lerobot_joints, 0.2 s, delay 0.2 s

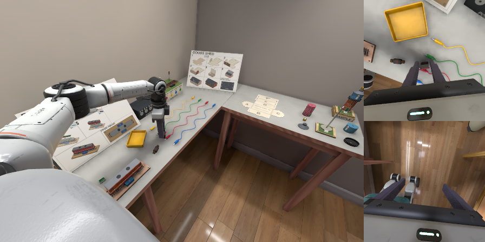R joints -9 135 35 111 139 -90 39, 345 -274 376, 0 0 -100, 0 -100 0, 128. L joints 73 58 -84 66 -95 79 134, 519 468 29, 0 0 -100, 82 58 0, 37. Torso joints 321. Base. Head 37 39. Camera 138 52 553, 62 47 -63, 60 -80 0
{"right_j1.pos": -9.0, "right_j2.pos": 135.3, "right_j3.pos": 34.5, "right_j4.pos": 110.7, "right_j5.pos": 138.5, "right_j6.pos": -90.0, "right_j7.pos": 38.7, "right_grip.pos": 100, "left_j1.pos": 73.1, "left_j2.pos": 57.6, "left_j3.pos": -83.7, "left_j4.pos": 66.2, "left_j5.pos": -95.1, "left_j6.pos": 79.2, "left_j7.pos": 133.9, "left_grip.pos": 29, "t1.pos": 321.0, "forward.pos": 0.0, "left.pos": 0.0, "turn_left.pos": 0.0, "pan.pos": 37.2, "tilt.pos": 39.0}

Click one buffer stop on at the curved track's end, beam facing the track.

{"right_j1.pos": -9.0, "right_j2.pos": 135.3, "right_j3.pos": 34.5, "right_j4.pos": 110.6, "right_j5.pos": 138.5, "right_j6.pos": -90.0, "right_j7.pos": 38.7, "right_grip.pos": 100, "left_j1.pos": 72.8, "left_j2.pos": 57.4, "left_j3.pos": -83.7, "left_j4.pos": 66.0, "left_j5.pos": -95.1, "left_j6.pos": 78.9, "left_j7.pos": 133.9, "left_grip.pos": 0, "t1.pos": 321.0, "forward.pos": -0.2, "left.pos": 0.0, "turn_left.pos": 0.0, "pan.pos": 37.1, "tilt.pos": 38.9}
